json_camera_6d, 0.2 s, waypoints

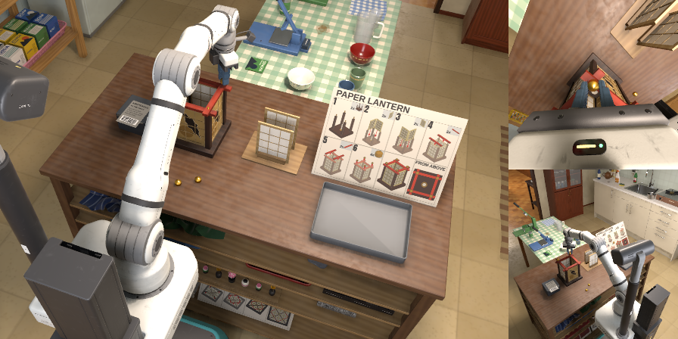R -100 -298 1624, -7 64 76, 46 70 -55, 20. Base. Camera 1282, 6 -64 -76
{"arm": {"position": [-0.100, -0.298, 1.624], "rotation": [0.886, -0.315, 0.341, 0.459, 0.699, -0.549], "gripper": 0.020}, "base": [0.000, 0.000, 0.000]}

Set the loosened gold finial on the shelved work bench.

{"arm": {"position": [-0.101, -0.299, 1.623], "rotation": [0.595, -0.594, 0.541, 0.801, 0.489, -0.345], "gripper": 0.000}, "base": [0.000, 0.000, 0.000]}
